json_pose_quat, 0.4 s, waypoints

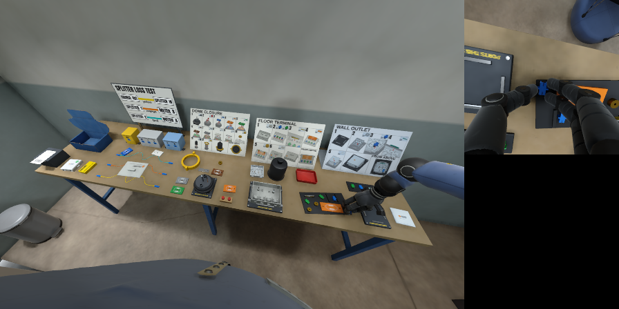R 654 -477 30, -2 7 -100, -26 96 7, 14, tips 0 -18 176, 15 19 179, -15 17 178. Base. Camera 132 16 844, 64 22 -74, 32 -95 -1
{"arm": {"position": [0.654, -0.477, 0.030], "rotation": [0.007, 0.130, -0.991, -0.035], "gripper": 0.014, "thumb": [0.000, -0.018, 0.176], "index": [0.015, 0.019, 0.179], "middle": [-0.015, 0.017, 0.178]}, "base": [0.000, 0.000, 0.000]}

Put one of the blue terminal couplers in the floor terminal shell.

{"arm": {"position": [0.653, -0.468, 0.064], "rotation": [0.006, 0.201, -0.979, -0.020], "gripper": 0.000, "thumb": [0.000, -0.016, 0.176], "index": [0.015, 0.016, 0.178], "middle": [-0.015, 0.015, 0.177]}}
